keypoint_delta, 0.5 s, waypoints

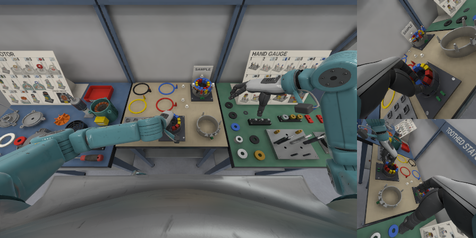R 253 360 279, 0 100 0, -71 0 71, 96, tips 15 -12 123, 21 106 124, 4 106 125. L -45 525 273, 2 100 4, -23 5 -97, 2, tips 16 -34 125, 16 -58 126, 7 -45 63. Base. Camera 612, 0 86 51, 100 0 0

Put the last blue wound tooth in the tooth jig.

R500500500t500500500i500500500m500500500 L500514500501501505499501496t502487496i502513496m500500500
